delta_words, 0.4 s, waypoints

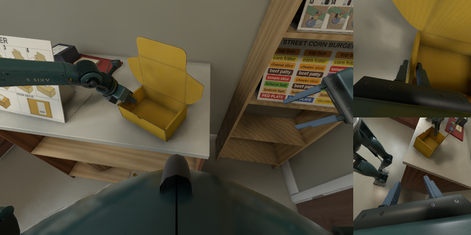R 306 279 249, -71 69 12, -25 -41 88, 60. L -192 416 447, 28 86 43, 83 0 -55, 23. Base. Head 0 50. Camera 471, 0 77 64, 100 0 0

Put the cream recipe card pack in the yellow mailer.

R right 0 L left 26 up 56 near 17 tipnear 1 ccw 12 tipright 2 open 14 B500500500 E500500
